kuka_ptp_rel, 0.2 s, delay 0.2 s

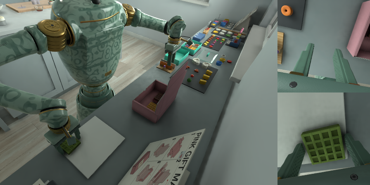R joints 78 92 -88 122 102 -82 52, 360 -435 801, 1 1 -100, 5 -100 -1, 72. L joints 79 48 -56 119 133 -140 118, 468 220 942, 10 -1 -100, 0 -100 1, 35. Torso joints 240. Base. Camera 732 -547 1389, -38 63 -67, 81 58 8

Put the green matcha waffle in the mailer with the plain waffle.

; hold
